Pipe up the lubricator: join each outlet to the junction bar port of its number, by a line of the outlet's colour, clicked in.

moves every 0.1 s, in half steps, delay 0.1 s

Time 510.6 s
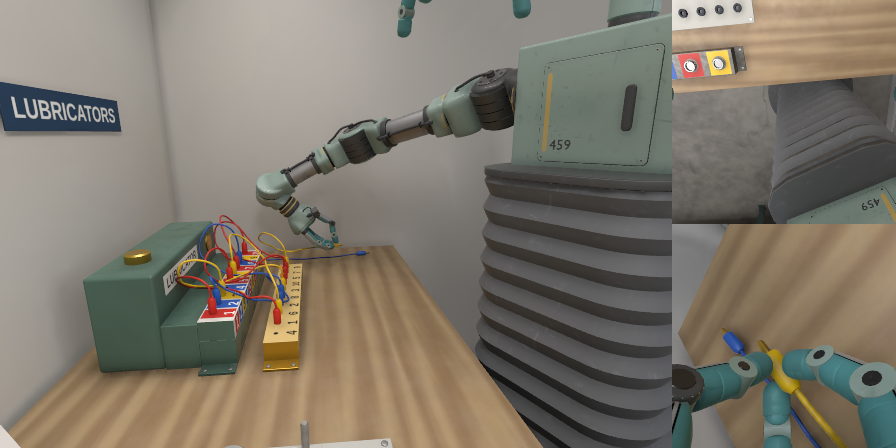C513 R500578523569572509429569490011t500483646i513500644m489501643e523505511 L538464370500600500454500589142t500582647i571459647m429459647e582425319

hold
R497476492
R488454486500500502500
R476424475499496510500
R469402466497492523500
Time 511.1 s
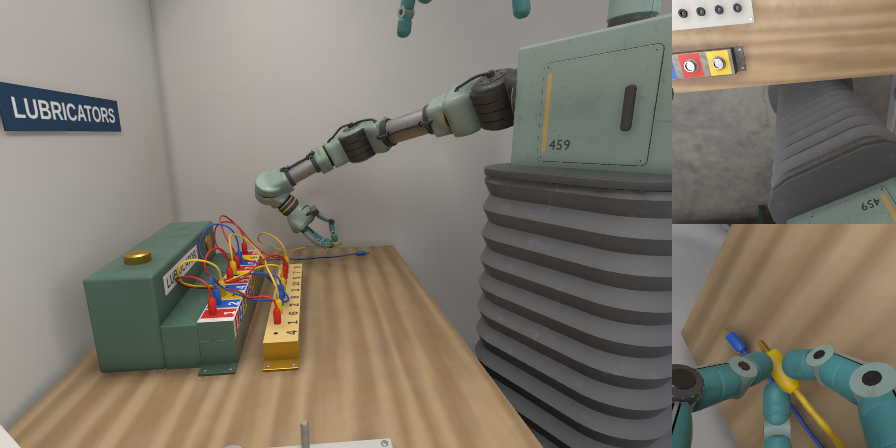C513 R499575522569572509429569490011t500483646i513500644m489501643e523503511 L538464370500600500454500589142t500582647i571459647m429459647e582425319

R464382459495486535500
R459370455490482546500
R457368454489478552500
R453374454486478555500
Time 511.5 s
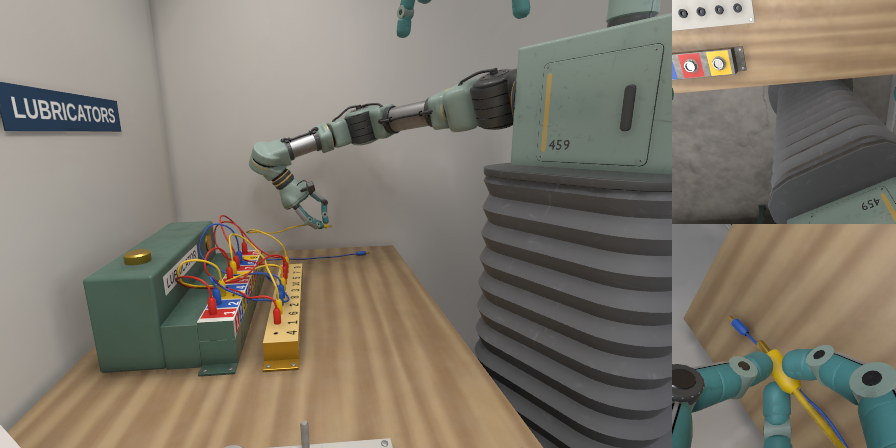C513 R492558516555583512419556484011t500483646i513500644m489501643e528492519 L538464370500600500454500589142t500582647i571459647m429459647e583425319

R450388449484478555500
R444400446481478553500
R439414440479476553500
R432424437477476554500
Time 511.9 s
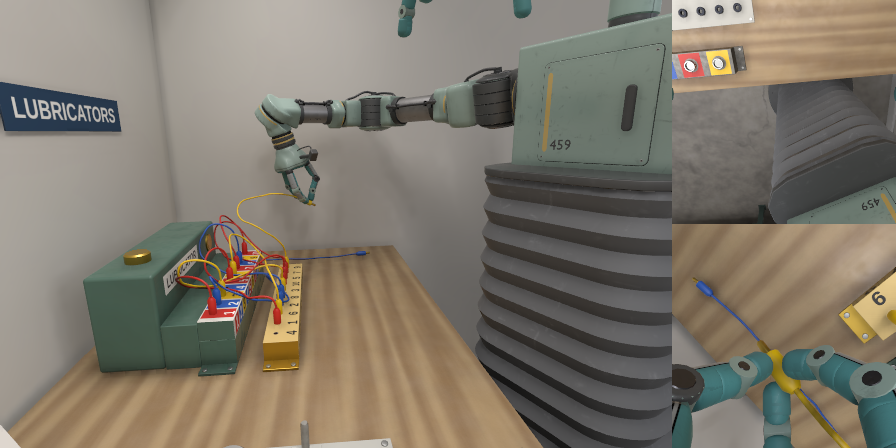C513 R482539508523597510408525469011t500483646i513500644m489501643e535485525 L538464370500600500454500589142t500582647i571459647m429459647e582425319

R428440434477476554500
R423452430475476552500
R419470427473476550500
R414486425471474551500
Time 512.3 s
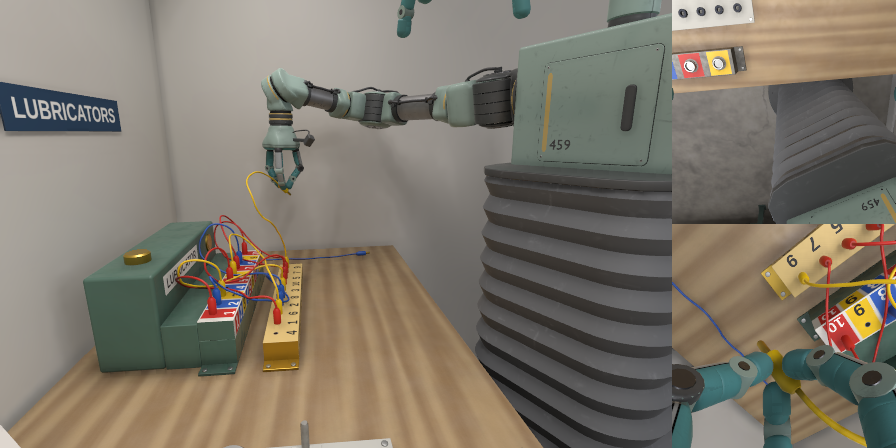C513 R467528496488599497412488453011t500483646i513500644m489501643e536483526 L538464370500600500454500589142t500582647i571459647m429459647e582425319

R414516425469474551500
R419544431469476549500
R437578444468476545500
R458600460470478541500
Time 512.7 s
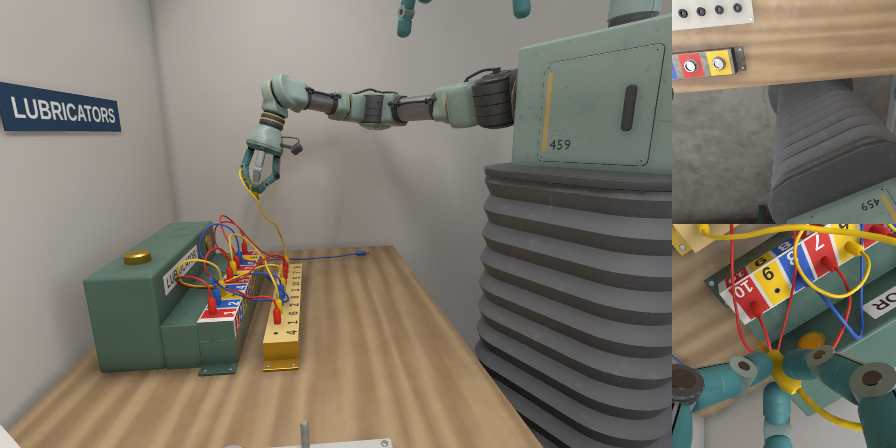C513 R452530485465592480425460447011t500483646i513500644m489501643e537485526 L538464370500600500454500589142t500582647i571459647m429459647e582425319

R481608479475482534500
R497604492478486529500
R504588501485490520500
R507574503488494514500
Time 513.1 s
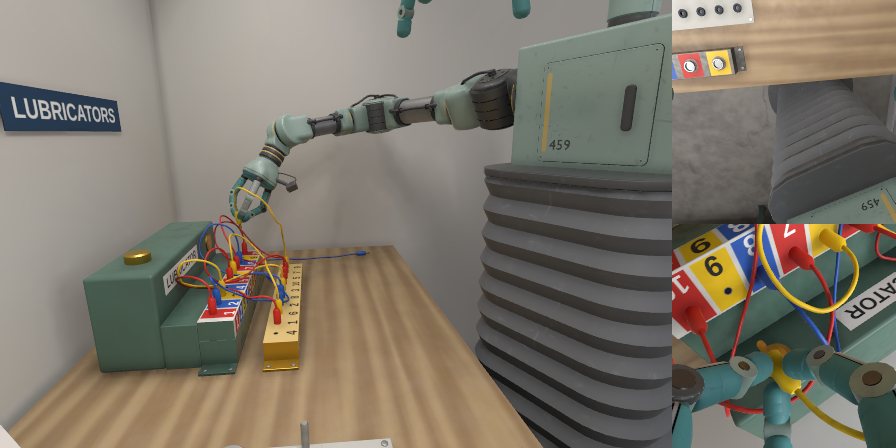C513 R446548479449577460445436447011t500483646i513500644m489501643e540487529 L538464370500600500454500589142t500582647i571459647m429459647e582425319

R504552501
R506536499497498505500
R504518499
hold
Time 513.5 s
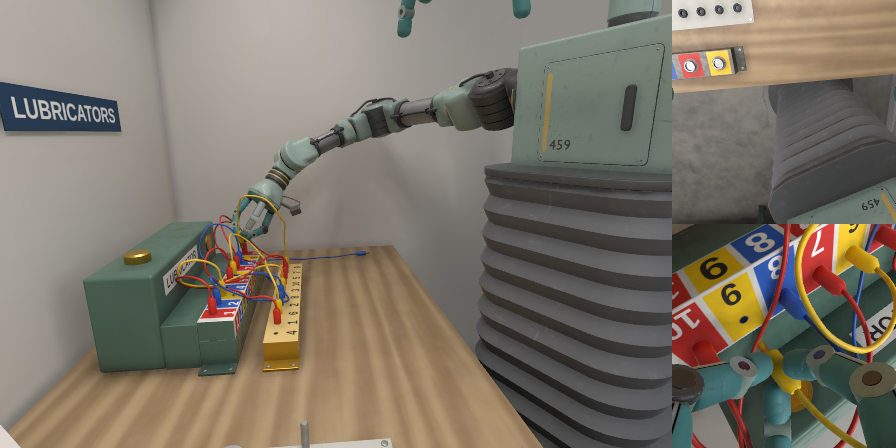C513 R446557479447572456449431449011t500483646i513500644m489501643e539489528 L538464370500600500454500589142t500582647i571459647m429459647e582425319

R504498499
hold
hold
hold
R508508497499500504500
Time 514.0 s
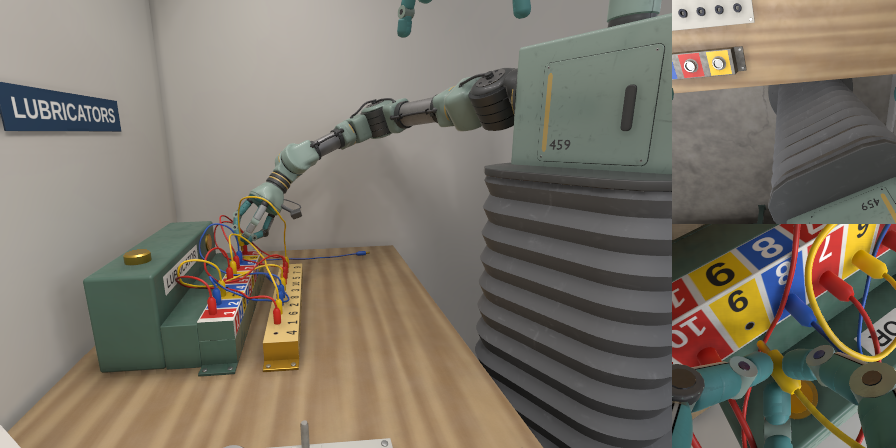C513 R446558479446572456449431448011t500483646i513500644m489501643e539489528 L538464370500600500454500589142t500582647i571459647m429459647e582425319

R514518496499500506500
R512524496499500506500
R504518497
R498510498
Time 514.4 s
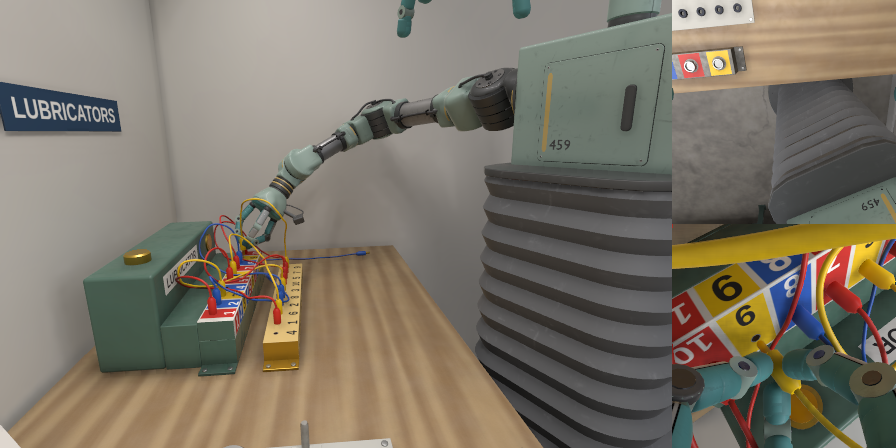C513 R447562479444570456451429449011t500483646i513500644m489501643e540490528 L538464370500600500454500589142t500582647i571459647m429459647e582425319

R498508498
R500506498
R502504498
hold
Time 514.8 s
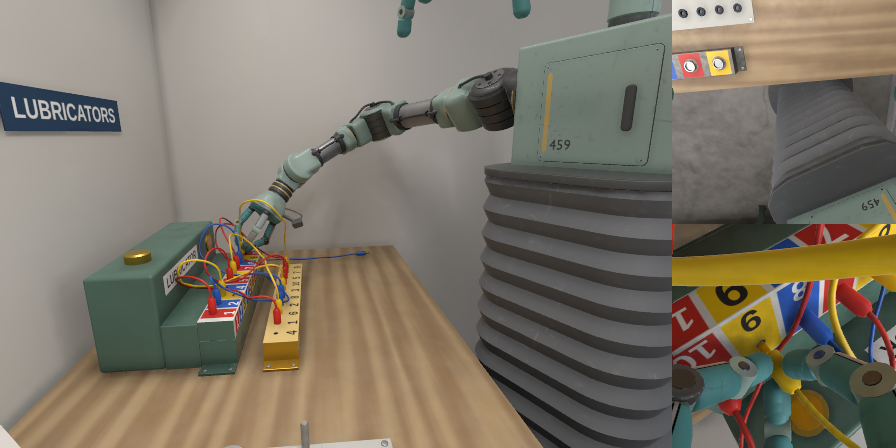C513 R446563479444570456451429449011t500483646i513500644m489501643e539491527 L538464370500600500454500589142t500582647i571459647m429459647e582425319

hold
hold
hold
R504498497
R504500497505500493500
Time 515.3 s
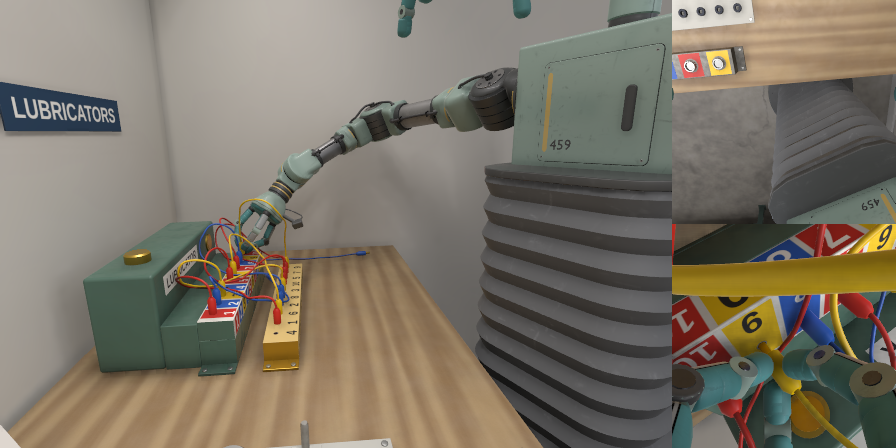C513 R446564479444570456451429449011t500483646i513501644m489501643e539491527 L538464370500600500454500589142t500582647i571459647m429459647e582425319

R502504498510500486500
R502506498510500486500
R502510500
R504512501
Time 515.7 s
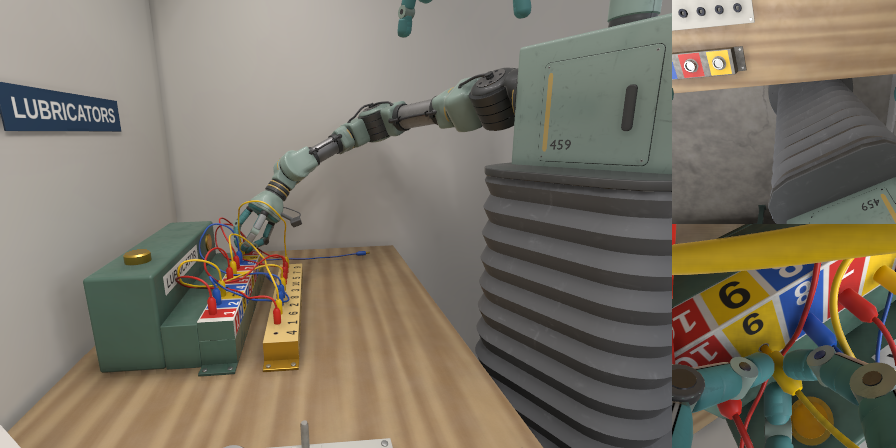C513 R446564479448575459447434446011t500484646i513501644m489502643e537492526 L538464370500600500454500589142t500582647i571459647m429459647e582425319

R504512501t500498501
Rt500497502
R504506499502500500500t500496503
hold
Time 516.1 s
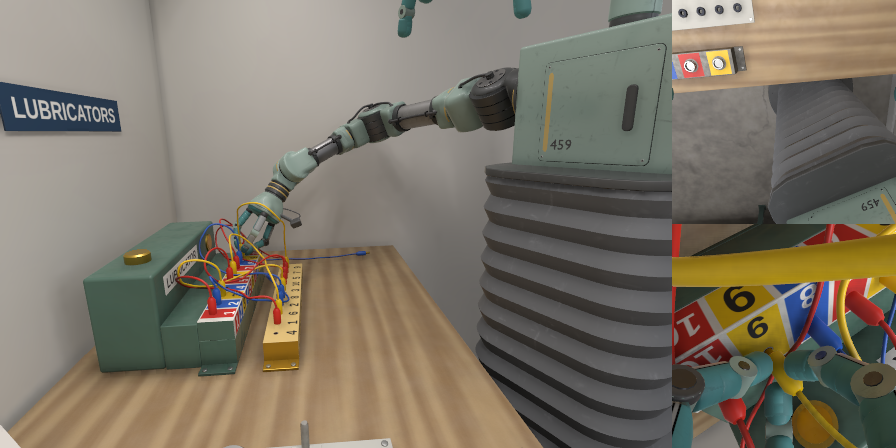C513 R446565479449575459447435446012t500482647i513502645m489502644e537492526 L538464370500600500454500589142t500582647i571459647m429459647e582425319

Rt500501500
hold
hold
hold
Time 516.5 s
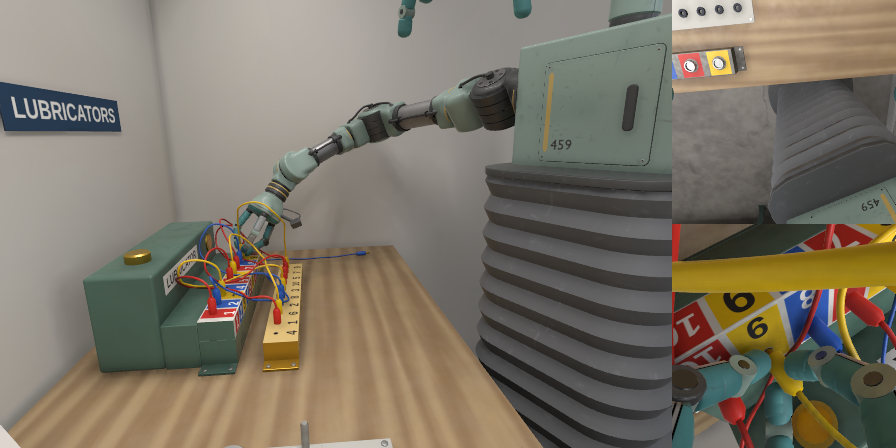C513 R446565479448575459447435446012t500482648i513502645m489502644e537492526 L538464370500600500454500589142t500582647i571459647m429459647e582425319

hold
R504500497505500493500t500501499i489500496m509500496
R501496496508500489500t500498499i507508503m492509504
R499494494517500479500i507510502m491511504
R497492494522500473500i507510502m491511504e465504469
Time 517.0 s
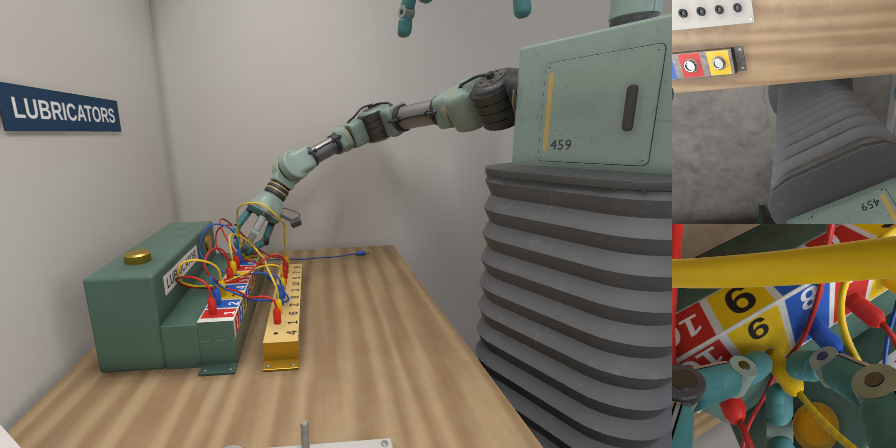C513 R446565479451578461445437445014t500482647i513504645m487504644e536492526 L538464370500600500454500589142t500582647i571459647m429459647e582425319

R497488494529502465500i503505501m496504501
R499484494534502459500i499500500m501499500
R497482492538502456500i498498500m503497499
R497480492540502454500
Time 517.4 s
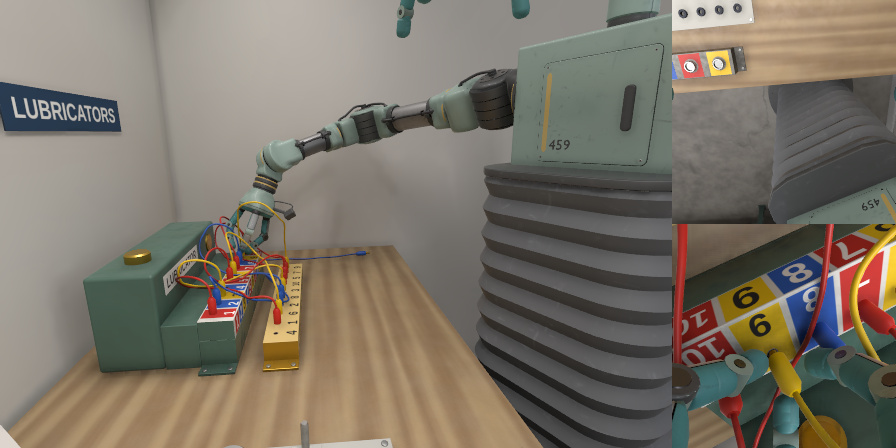C513 R446565479466590473435457437028t500480647i519512647m480513648e529493520 L538464370500600500454500589142t500582647i571459647m429459647e582425319

R495478491540502454500
R497476490538502456500
R499480492528502468500
hold
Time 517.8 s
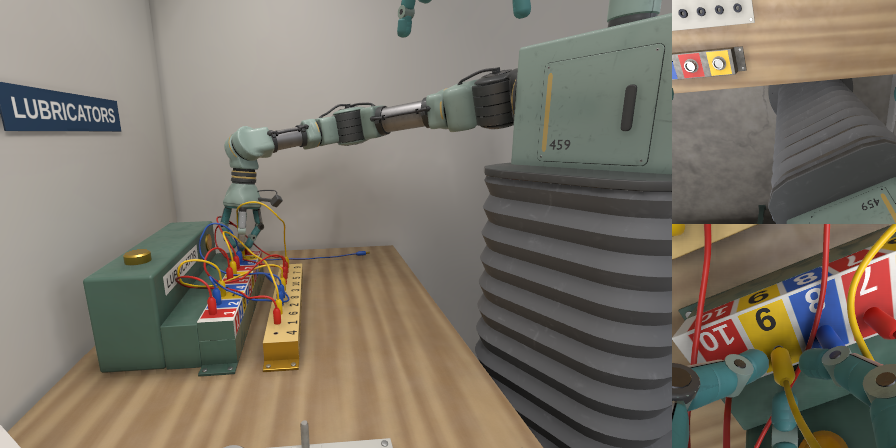C513 R445562478495600496427494432024t500480647i517509647m483511647e514493501 L538464370500600500454500589142t500582647i571459647m429459647e582425319

Ri500501500
hold
hold
hold
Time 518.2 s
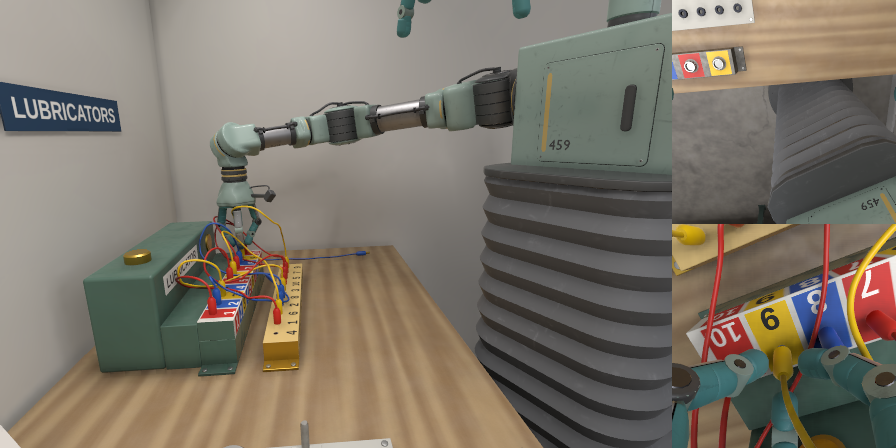C513 R445561478500600500426500432024t500480647i517509647m483511647e513493499 L538464370500600500454500589142t500582647i571459647m429459647e583425319

Ri500502499
hold
R502498498
R502496500
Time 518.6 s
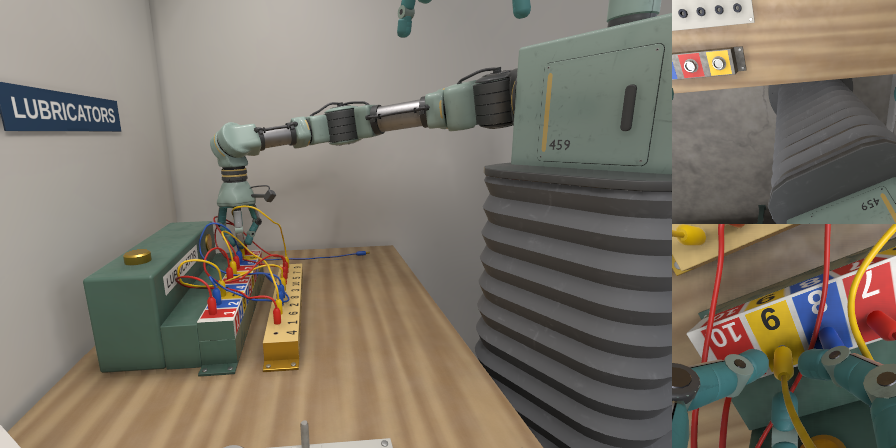C513 R445561478500600500426500432024t500480647i517509646m483511647e512493499 L538464370500600500454500589142t500582647i571459647m429459647e582425319

hold
Ri501502501
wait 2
R504494499t500505500i496499501m505497500
R506492499i496498500
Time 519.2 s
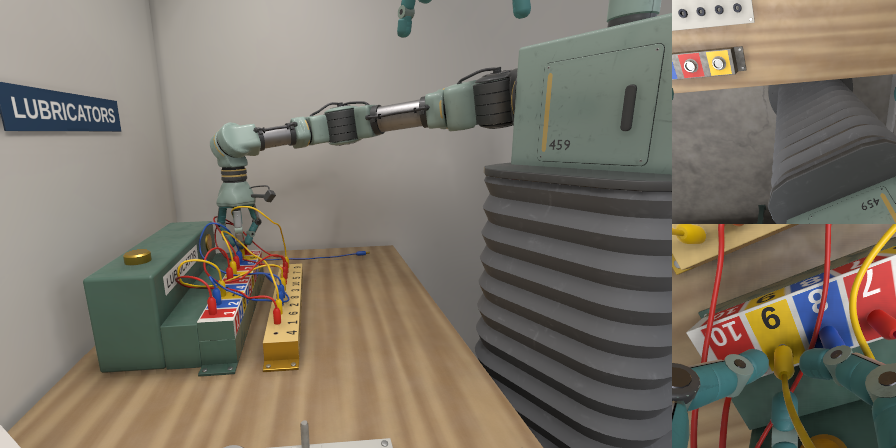C513 R445561478500600500426500432025t500480647i518510646m483511647e512493499 L538464370500600500454500589142t500582647i571459647m429459647e582425319

Rt500505500i495498500m505497500
Rt500505500i495497500m505496500
Rt500505500i495498500m505497500
Rt500505500i495498500m505497500
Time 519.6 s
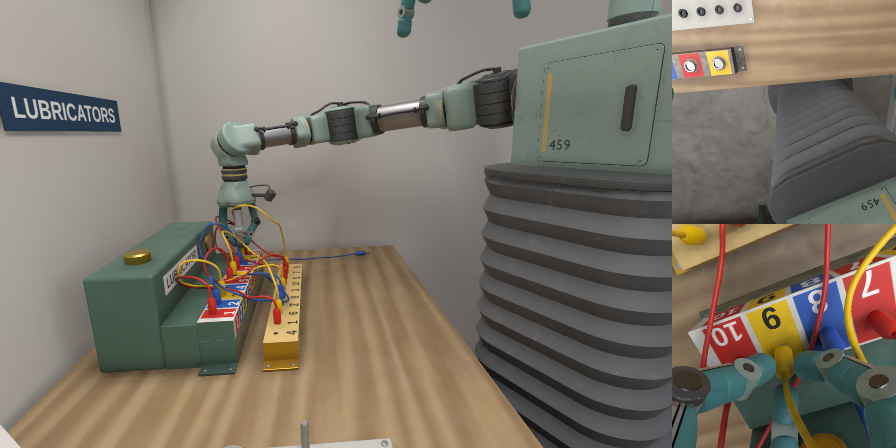C513 R445561478500600500426500432013t500486647i514507647m488507647e513493499 L538464370500600500454500589142t500582647i571459647m429459647e582425319

Rt500505500i495497500m506497500
Rt500505500i495497500m504498500
R504498501t500502499i497499499m503498498
R507502503t500508496i490495495m511494494
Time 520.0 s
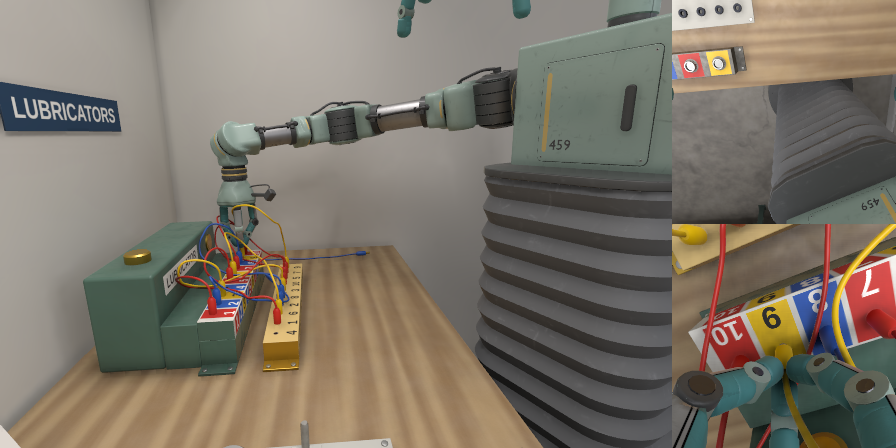C513 R445560478500600500426500432003t500491648i509505648m492505648e513493499 L538464370500600500454500589142t500582647i571459647m429459647e582425319

R507510503m511493494
R504516501
R504526501
R504532501
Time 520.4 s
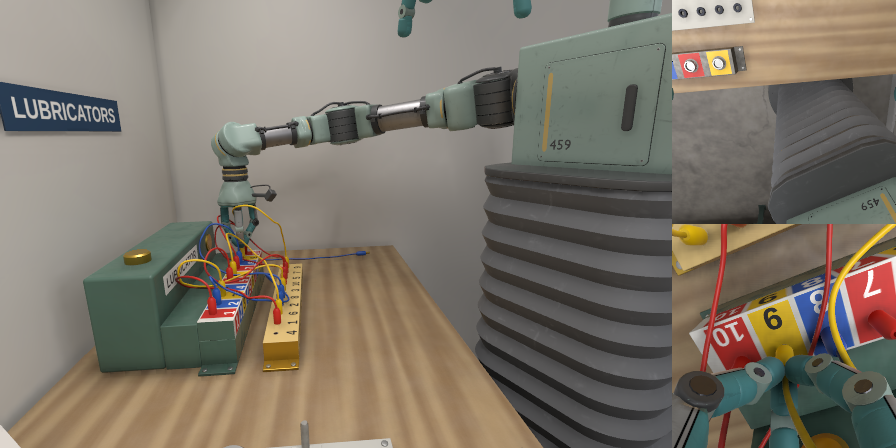C513 R445561478500600500426499433002t500492647i509505647m493504648e513493499 L538464370500600500454500589142t500582647i571459647m429459647e582425319

R504536501
R504538501
hold
R504532501
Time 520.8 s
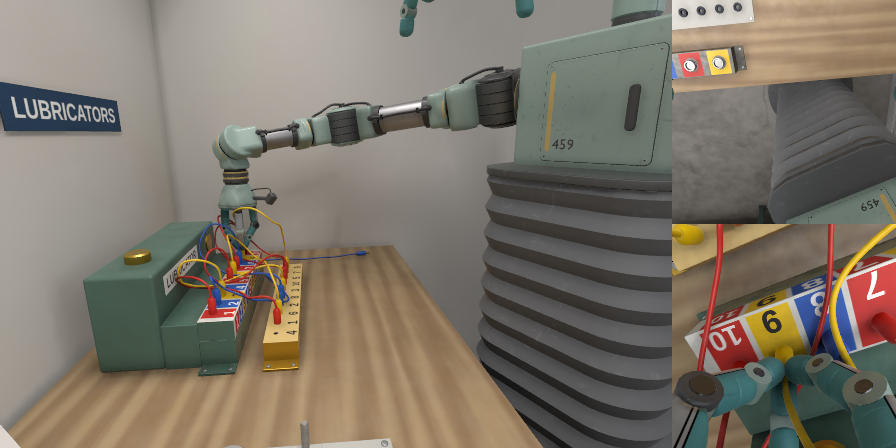C513 R445563478499600499426499433002t500491647i509504647m493504648e512494499 L539464370500600500454500589142t500582647i571459647m429459647e582425319

R504520501
R504510501
R504502501
R504496501
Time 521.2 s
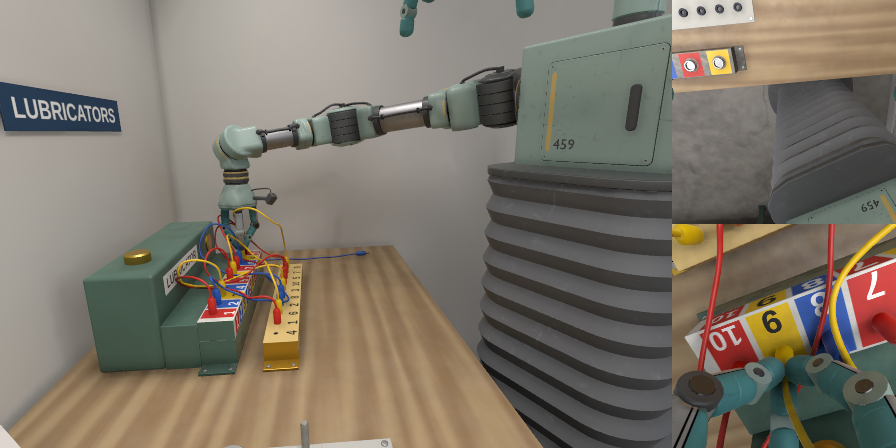C513 R445562478499600500426499433002t500491647i509504647m493504648e512494498 L538464369500600500454500589142t500582647i571459647m429459647e582425319

R504496501
hold
hold
hold
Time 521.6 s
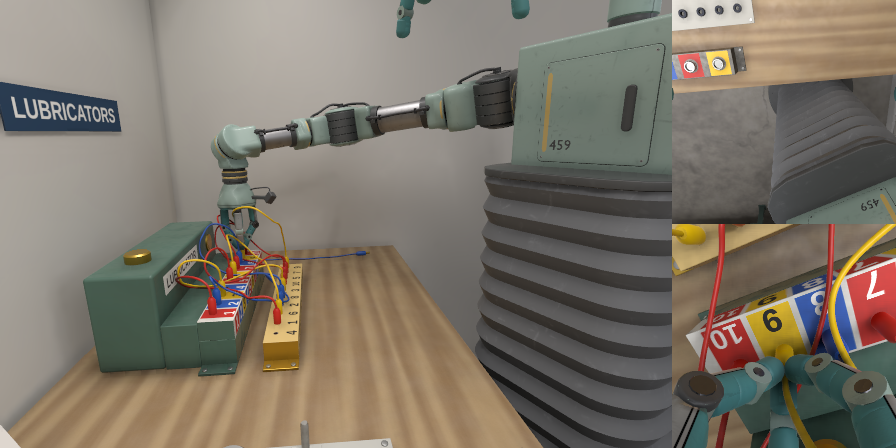C513 R445562478500600500426500432002t500491647i509504647m493504648e513494499 L538464370500600500454500589142t500582647i571459647m429459647e582425319

hold
hold
Rt500503498i495498497m505497496
Rt500493499i504503498m495503498
Rt500488499i510506499m489506498
